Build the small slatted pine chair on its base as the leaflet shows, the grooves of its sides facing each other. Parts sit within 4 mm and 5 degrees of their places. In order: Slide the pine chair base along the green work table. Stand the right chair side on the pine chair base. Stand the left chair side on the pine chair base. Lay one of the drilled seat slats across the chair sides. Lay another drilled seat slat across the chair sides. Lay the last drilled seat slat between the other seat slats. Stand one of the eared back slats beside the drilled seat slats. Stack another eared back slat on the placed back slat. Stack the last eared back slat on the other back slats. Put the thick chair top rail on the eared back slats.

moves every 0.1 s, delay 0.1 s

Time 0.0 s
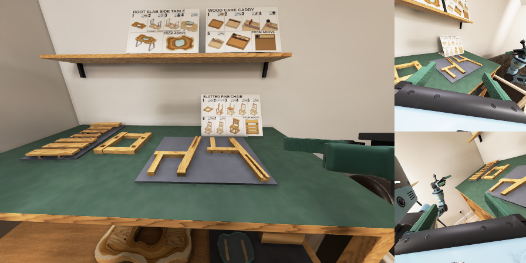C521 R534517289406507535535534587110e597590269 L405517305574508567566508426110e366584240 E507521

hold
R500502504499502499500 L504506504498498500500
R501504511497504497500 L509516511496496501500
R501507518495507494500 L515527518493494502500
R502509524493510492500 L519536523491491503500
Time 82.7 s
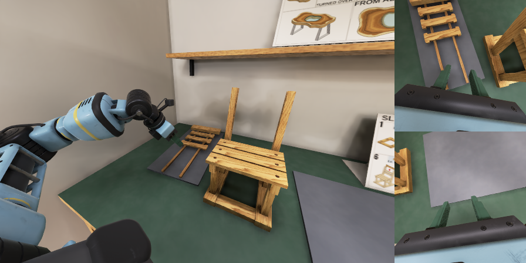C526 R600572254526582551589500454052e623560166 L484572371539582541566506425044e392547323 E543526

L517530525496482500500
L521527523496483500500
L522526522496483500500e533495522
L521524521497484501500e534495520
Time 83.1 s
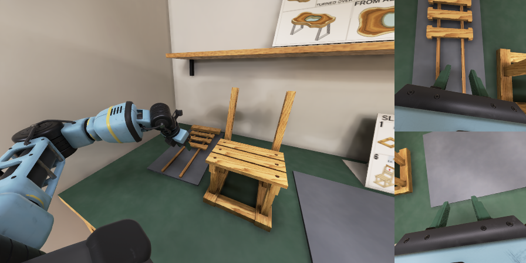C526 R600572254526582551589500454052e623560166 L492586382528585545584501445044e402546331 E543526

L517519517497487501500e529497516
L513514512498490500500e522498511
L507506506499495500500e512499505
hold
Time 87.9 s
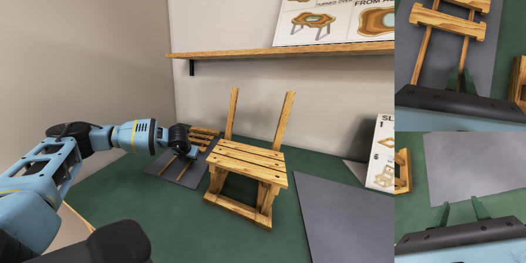C526 R600573254526582551589500454052e623560166 L497605382520586547592500461012e412549337 E543526

L495501489
hold
hold
hold
L499501499499499500518
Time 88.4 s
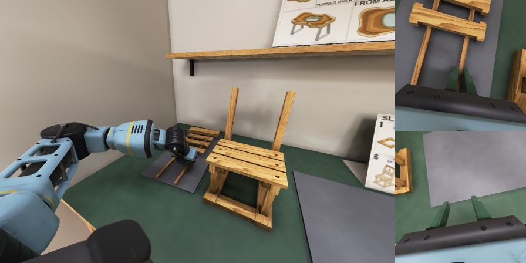C526 R600573254526582551589500454052e623560166 L496605379520586547592500461012e410549336 E543526

hold
hold
hold
L500493500
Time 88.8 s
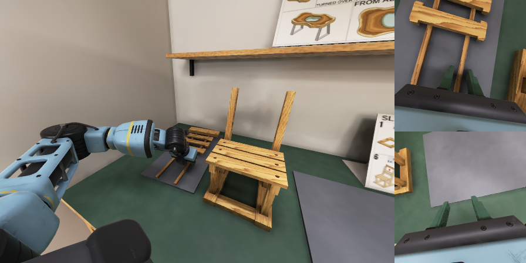C526 R600573254526582551589500454052e623560166 L496605379520586547592500462030e410549336 E543526

L500481500500501501500
L500476503500505501503
L500481507499511502500
L499489511498516503506
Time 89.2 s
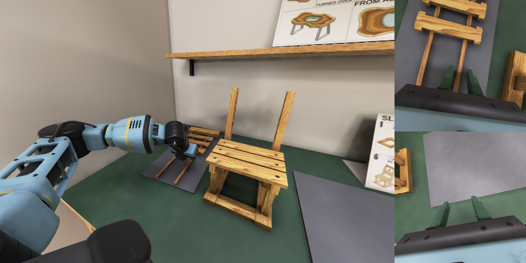C526 R600573254526582551589500454052e623560166 L496599380520586546591501459030e409548335 E543526

L499493512498517504500
L498496512499517504507
L499497512499518503500
L498498512498518503503
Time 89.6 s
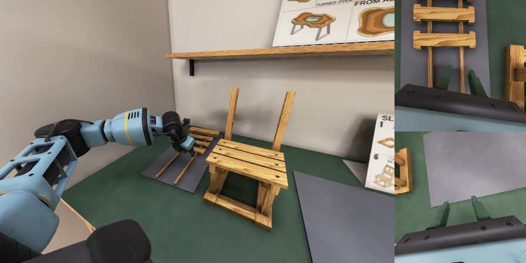C526 R600572254526582551589500454052e623560166 L495595384526589538578504438039e409547335 E543526

L499498511498518504500e504496503
L499498511499518504503e506495503
L498497511499517503500
L497497511499517503500
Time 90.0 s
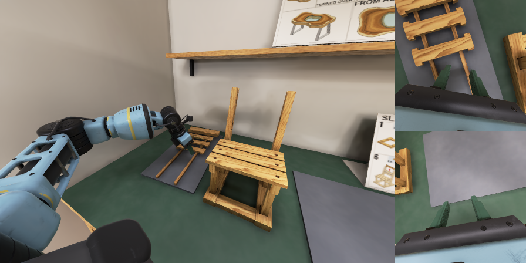C526 R600572254526582551589500454052e623560166 L495594390530591528558506419045e411546336 E543526

L498497511499518504500
L498498511498518504505
L497498512498517504500
L497497512499517504500
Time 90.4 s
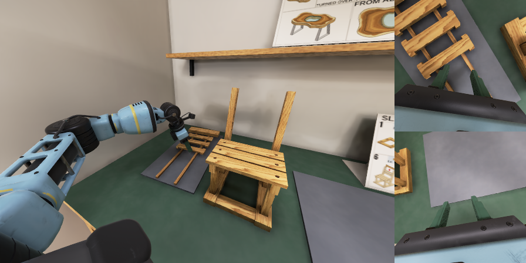C526 R600573254526582551589500454052e623560166 L493593395531593517534506406050e415545338 E543526

L498497511499518504500
L497498511499518504500
L497498512499517504500
L497497512499517504503
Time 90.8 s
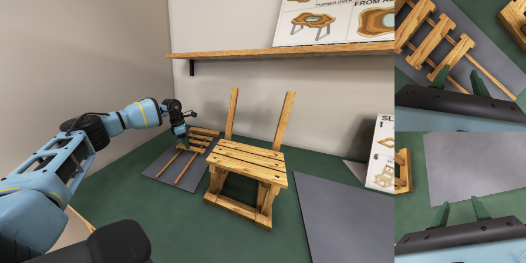C526 R600573254526582551589500454052e623560166 L492592400529596507507505400050e422545341 E543526

L497497511499517503500
L497497511499517503500
L497498512499517504500
L497498510499516504500
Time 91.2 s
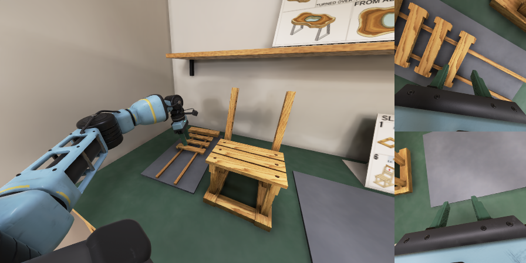C526 R600573254526582551589500454052e623560166 L491591405525597498481502402053e433544343 E543526

L498498508499513503500
L498498505499508502500
hold
hold
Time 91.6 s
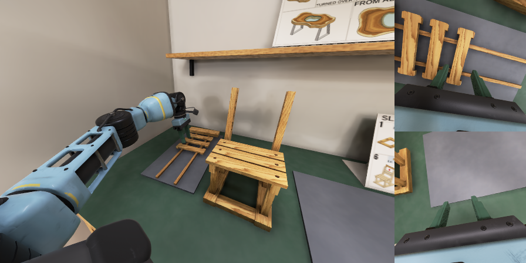C526 R600573254526582551589500454052e623560166 L490590408519598491463499407053e444543344 E543526

hold
L501510502501501500500
L502520503
L502525503501501500500
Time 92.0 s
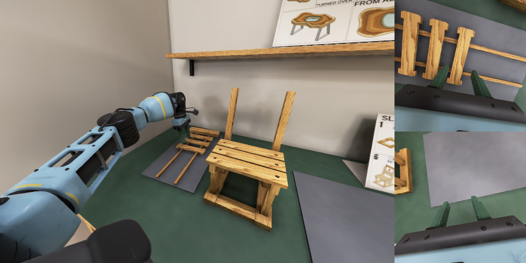C526 R600573254526582551589500454052e623560166 L490592409519598492462499408053e445543345 E543526

L501524502
L500522501
L500519500
L501511500
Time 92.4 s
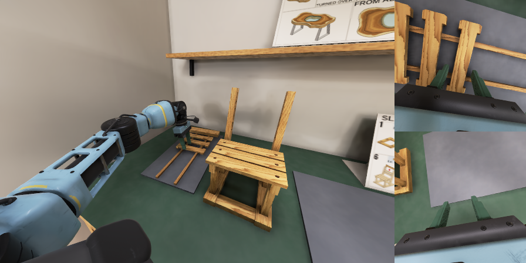C526 R600573254526582551589500454052e623560166 L490602409519598492461500408053e445548345 E543526

hold
hold
L500499500500500500460
L500500500500500500460
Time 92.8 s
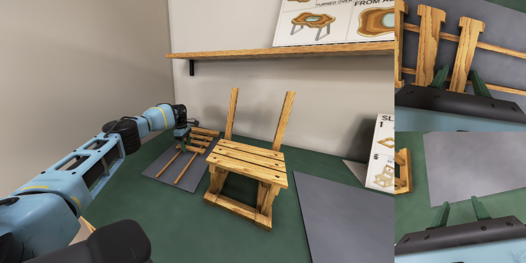C526 R600573254526582551589500454052e623560166 L490605409519598492461500408053e445549345 E543526

L500500500500500500460
L500500500500500500466
hold
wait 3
L500488500
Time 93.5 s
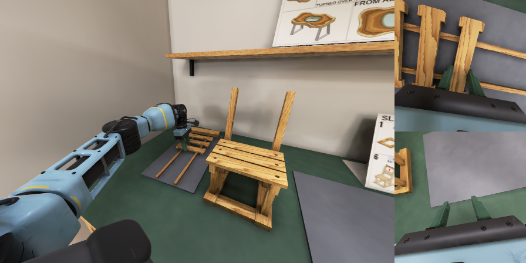C526 R600573254526582551589500454052e623560166 L490605409519598492461500408033e445549345 E543526

L501474500501500500500
L505462501503500501500e500479498
L510457503506499501500
L514453503508499502500
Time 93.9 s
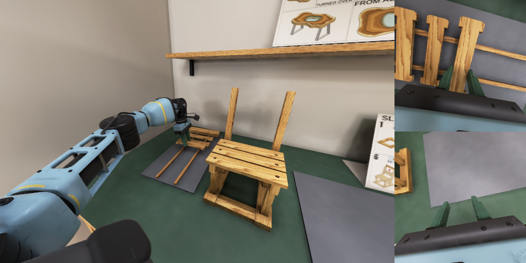C526 R600573254526582551589500454052e623560166 L491595410519598494461502408033e445544345 E543526

L516451504509499502500
L517450504510499502500
L518450504510499501500
L518451503510499501500
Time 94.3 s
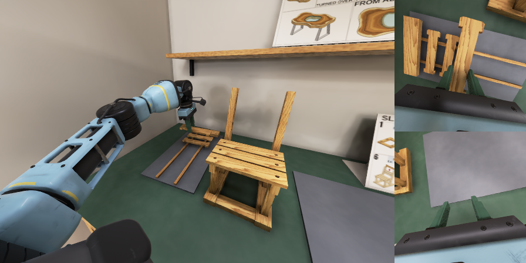C526 R600573254526582551589500454052e623560166 L498573412516598508462514408033e448534343 E543526

L518451503511499501500
L519450502512498500500
L519450501512498499500
L520450500512499499500
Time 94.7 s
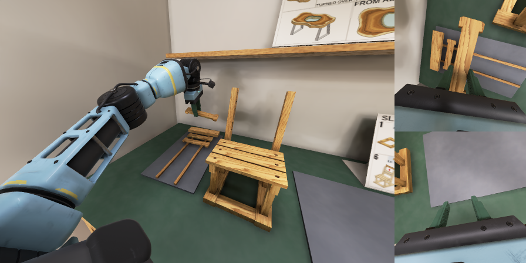C526 R600573254526582551589500454052e623560166 L506552413515596524464528411033e455524341 E543526

L520451499512500498500
L522451498514500497500
L523451496515500497500
L525453493515500496500
